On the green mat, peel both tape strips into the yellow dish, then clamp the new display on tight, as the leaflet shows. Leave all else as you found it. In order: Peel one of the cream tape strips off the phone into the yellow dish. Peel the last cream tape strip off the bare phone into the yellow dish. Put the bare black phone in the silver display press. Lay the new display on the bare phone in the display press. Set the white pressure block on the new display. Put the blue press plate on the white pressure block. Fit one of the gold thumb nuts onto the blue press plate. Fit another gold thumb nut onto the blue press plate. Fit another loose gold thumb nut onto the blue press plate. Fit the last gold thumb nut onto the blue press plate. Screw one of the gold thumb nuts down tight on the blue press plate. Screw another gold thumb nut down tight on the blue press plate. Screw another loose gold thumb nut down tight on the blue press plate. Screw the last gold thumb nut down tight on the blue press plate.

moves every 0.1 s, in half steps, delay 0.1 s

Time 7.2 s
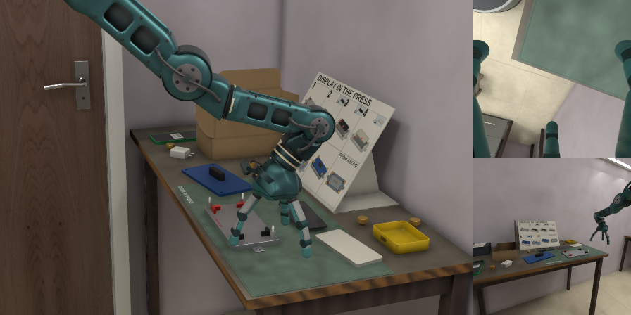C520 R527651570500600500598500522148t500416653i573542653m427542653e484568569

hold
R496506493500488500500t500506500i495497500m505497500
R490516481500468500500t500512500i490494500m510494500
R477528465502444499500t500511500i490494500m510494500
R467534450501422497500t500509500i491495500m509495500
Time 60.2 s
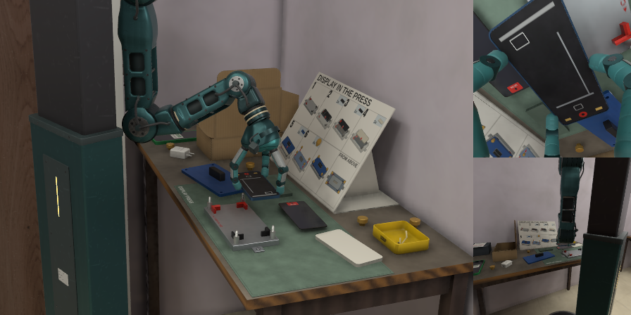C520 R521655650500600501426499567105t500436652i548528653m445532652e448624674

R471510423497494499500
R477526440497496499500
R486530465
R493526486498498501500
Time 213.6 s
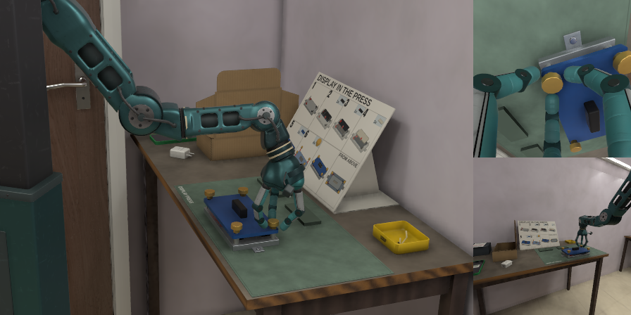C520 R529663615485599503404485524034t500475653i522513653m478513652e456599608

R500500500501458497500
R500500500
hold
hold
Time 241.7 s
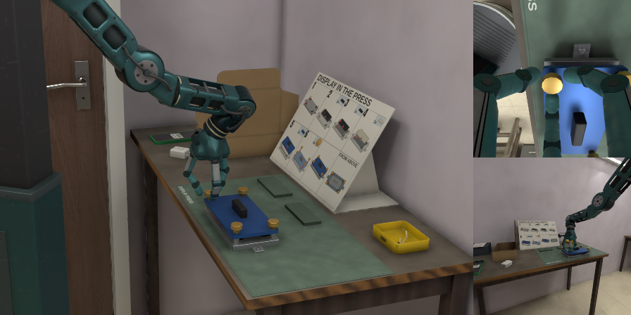C520 R492662654500600501600500492032t500475652i521512652m479512652e454579624

R500500500497376499500
R500498500497374499500
R500498500499374498500
R500500500499376498500
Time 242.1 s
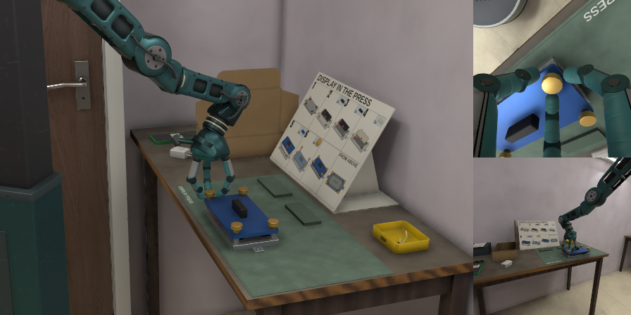C520 R492662655499600501568500573033t500475652i521512652m478512652e457573633

R500500500498376496500
R500500500498374496500
R500502500501374497500
R500502500501374497500
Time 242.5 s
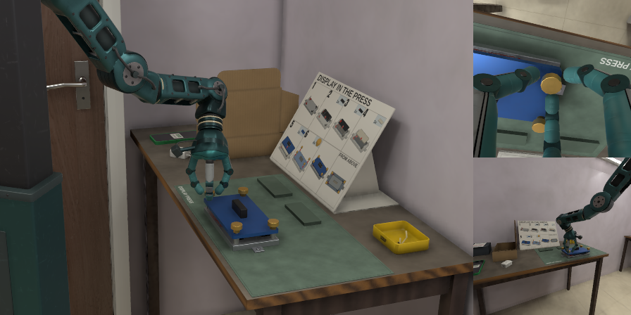C520 R491662655499600501474499597033t500475652i521512652m478512652e440585630

R500500500501376497500
R500498500501376497500
R502500499501376497500
R502500499501376497500
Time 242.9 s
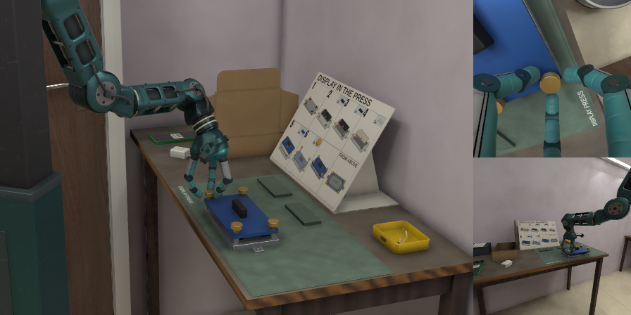C520 R491662655498600500414499550033t500475652i521512652m478512652e430591621

R500500500503386496500
R500498500504398498500
R503498501504416498500
R505498502503452496500
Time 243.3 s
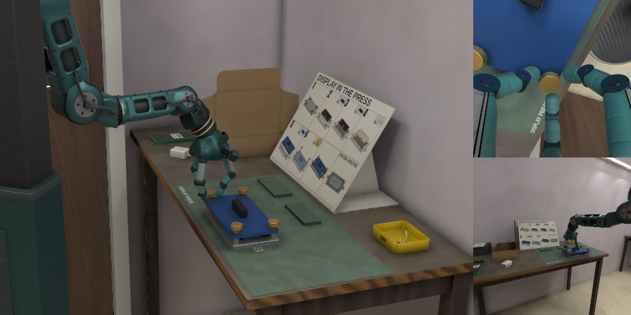C520 R491662654499600500405499468033t500475652i521512652m478512652e422594611

R503500501
hold
hold
R497500499500512500500t500504500i498499500m503498500
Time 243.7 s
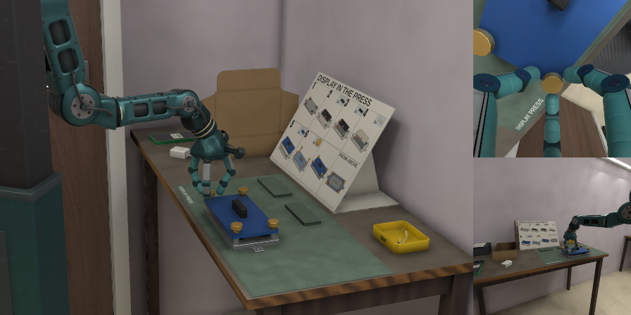C520 R492662655500600500408500462033t500475652i521512652m478512652e422595610

R499500498501526502500t500509500i493496500m508496500
R500502500501554502500t500509500
R501502502500580500500t500503498i495497498m505497498
R498500501498598501500t500508495i490494494m510494494
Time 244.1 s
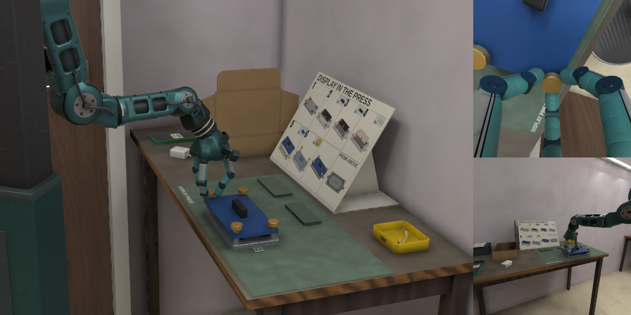C520 R492662654500600501400500497022t500480653i516510652m483510653e423594613

R498500501498612501500t500514492i483490489m517490489
R500500500500620500500
R500498500499624498500i485491491
R500498500500624500500
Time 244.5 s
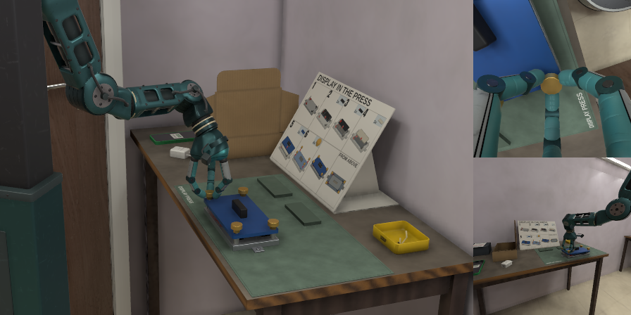C520 R492663654500600501423499564019t500481651i515509651m484509651e429591620

R500498500498624501500
R500498500499624503500
R500498500499624503500
R500498500500624500500
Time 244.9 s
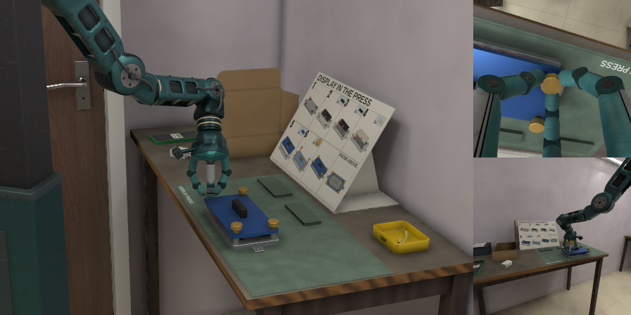C520 R492663655501600500513500599019t500481651i515509651m484509651e446580633

R499498498500624500500
R499498498501624502500
R499498498501624502500
R499498498501624502500
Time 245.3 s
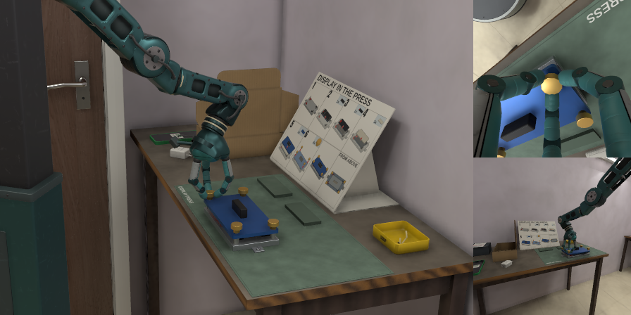C520 R492663655501600500586500551019t500481651i515509651m484509651e458573633

R499498498500624500500
R499498498500626500500
R499498498502626499500
R499498498502624499500
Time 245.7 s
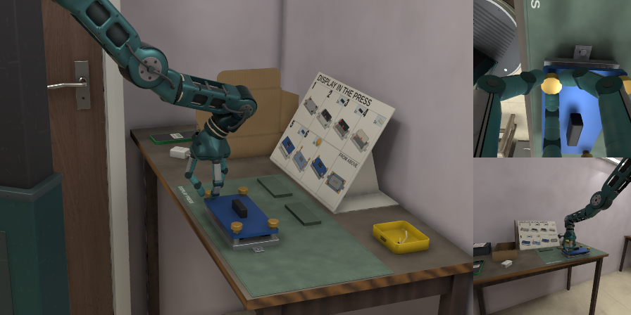C520 R492663655500600499594500465019t500481651i515509651m484509651e453580623

R497498499502624499500
R497498499501626497500i485490491m515490490
R497498499501624497500i485490491m515490490
R497498499501624497500i485490491m515490490
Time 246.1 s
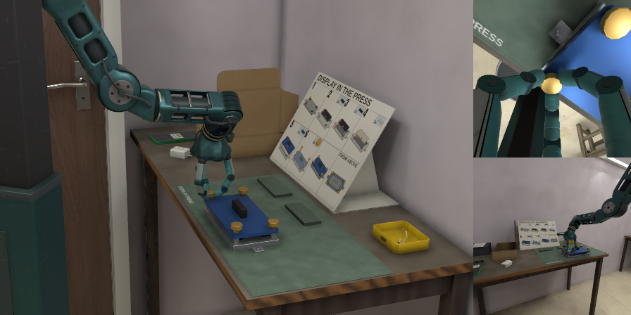C520 R492663654498600499531499405019t500481651i515509651m485509651e439590614

R497498499501626497500m515490491
R497498499500620496500i485490492m515490491
R498498501500606496500i485490492m515490491
R498498501500596496500i485490492m515490491
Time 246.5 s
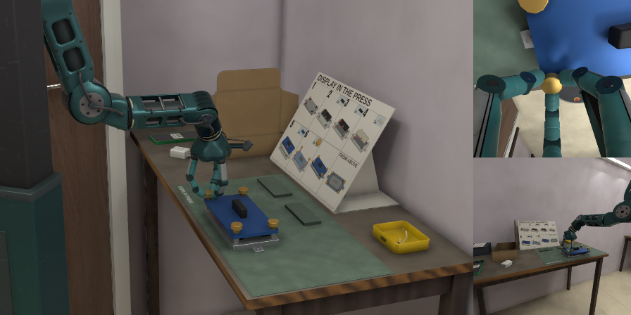C520 R492663654498600500450499414019t500481651i515509651m485509651e426594610

R498496501500566496500i485490491m515490491
R498496501500530496500i485490491m515490491
Ri485490491m515490491
Ri485490491m515489491
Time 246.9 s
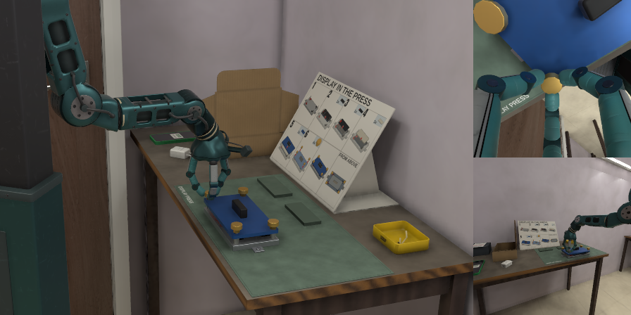C520 R492663654499600501426500433019t500481651i515509651m485509651e423595609

Rt500512495i487491492m513490492
R500498500499490498500t500505498i494496497m506496497
R500498500499480498500t500499500i500500501m499500500
R500498500499454498500i501500500
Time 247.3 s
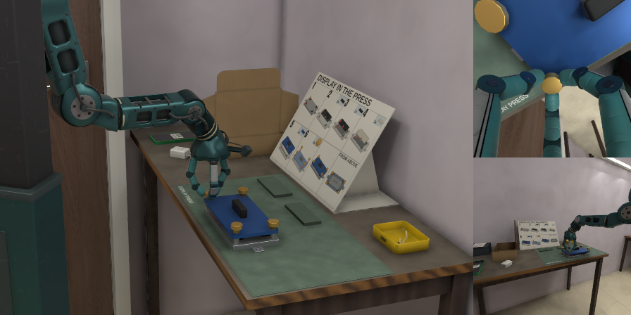C520 R492663654499600500430500428021t500480652i516509651m484509651e423594609

R500498500500426500500t500499500i501501500m499501500
R500500500500406500500t500499499i502501499m498501499
R500500500500392500500t500499500m498501500
R503498501502382499500t500498499
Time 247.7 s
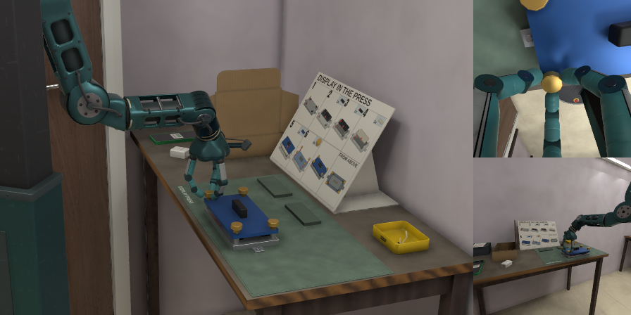C520 R491663654499600499486499401026t500478651i519511651m482510651e430593611

R504498500502376499500t500499500
R503498501500376500500
R501500502498376501500i501500500m499501500
R501500502498376501500t500499501i501501501m498501501
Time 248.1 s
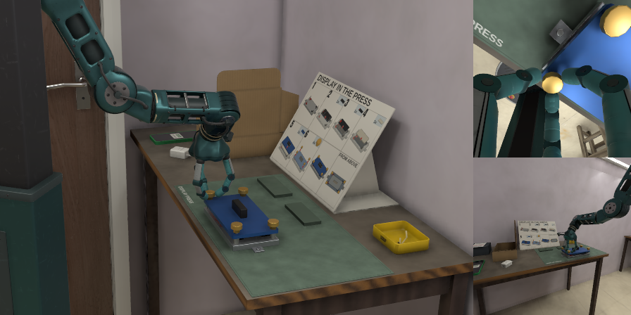C520 R492663654501600500568499427028t500477651i519511651m481511651e445586617

R500498500498376501500i502501501
R500498500498376501500i502501501m498501501
R500498500498376501500t500499500
R502498499498376501500m498501500
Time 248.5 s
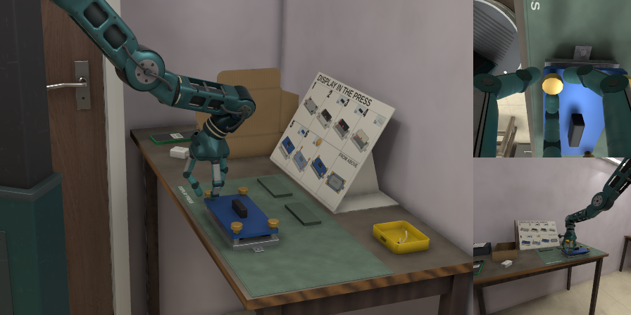C520 R492663655500600501600500496031t500476652i521512652m480512652e455579624

R502500499497374499500
R500500500497374499500i501501500
R500500500499374498500
R500500500498374496500
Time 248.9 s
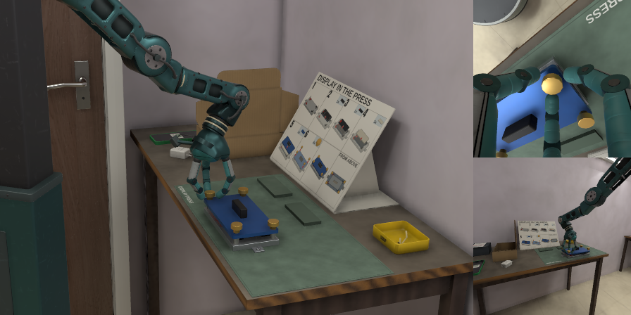C520 R492663655499600501556500583033t500475652i522512652m478513652e454575634

R500500500498376496500
R500500500498376496500
R502500499501374497500
R502500499501374497500
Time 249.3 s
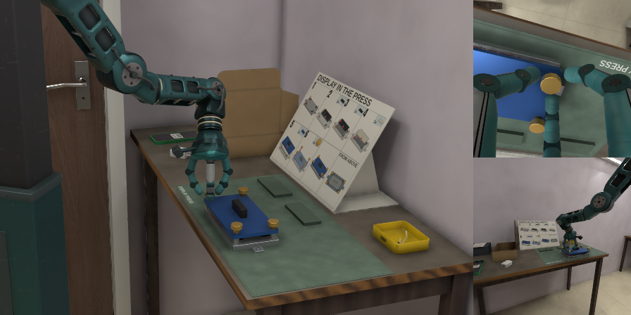C520 R491663655499600500481500598034t500475652i522513652m478513652e443582631

R500500500501374497500
R500500500501376497500
R500500500501376497500
R500500500501378497500
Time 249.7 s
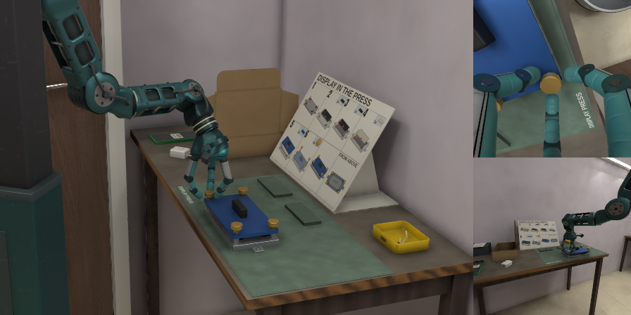C520 R491663654499600500407499536034t500475652i522513652m478513652e427592618

R500500500503390496500
R503498501504400498500
R503498501504424498500
R504498500503460496500
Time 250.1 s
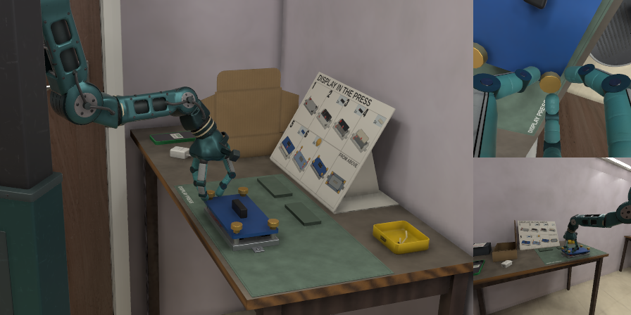C520 R491662654499600499404499471034t500475652i522513652m478513652e423594612

hold
hold
hold
R498500501501510502500t500504500i496498500m504498500
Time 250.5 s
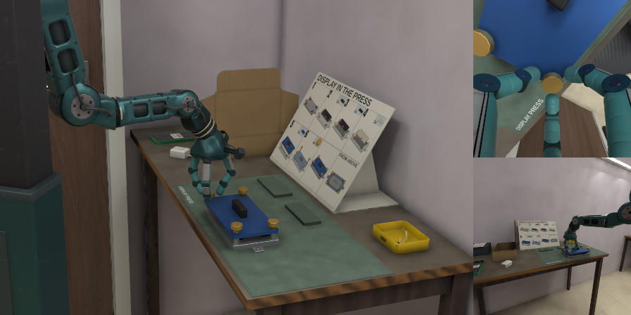C520 R492662654501600500408501462034t500475652i522513652m478513652e422595610

R498502501501526502500t500510500i492495500m508495500
R500502500500554500500t500511500i490494500m510494500
R500500500500580500500t500501499i497498499m503499499
R497502499498598501500t500506496i492495495m508496495
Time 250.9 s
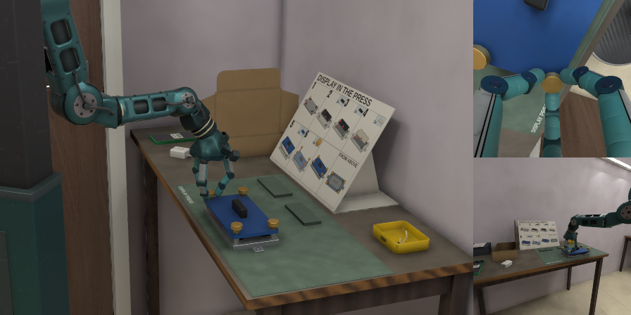C520 R492662655500600501401500488022t500481653i517510653m484510653e422594612

R498502501498612501500t500512493i485491490m515491490
R500500500498620501500t500515492i484491489m517490489
R500498500500624500500i485491490
R500498500500626500500i485491491
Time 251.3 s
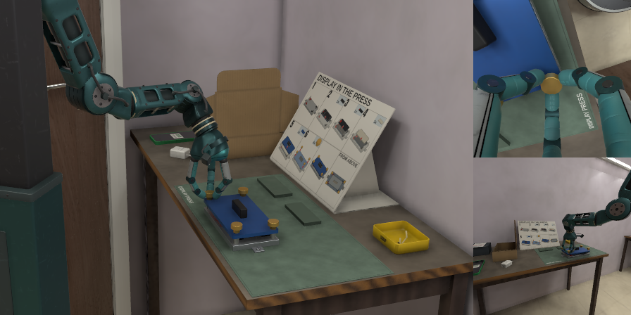C520 R492663655500600501431500572019t500481651i515509651m484509651e432590623

R500498500498624501500
R500498500498624501500m515491491
R500498500500624500500
R500498500501624502500
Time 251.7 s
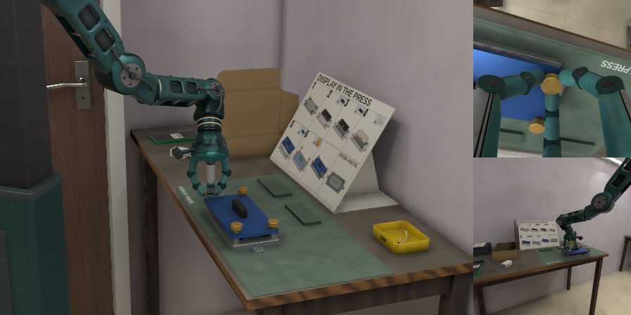C520 R492663655501600500514500599019t500481651i515509651m484509651e446580633

R499496498501624502500
R499496498501624502500
R499498498501624502500t500513494m515490491
R499498498501624502500m515490491
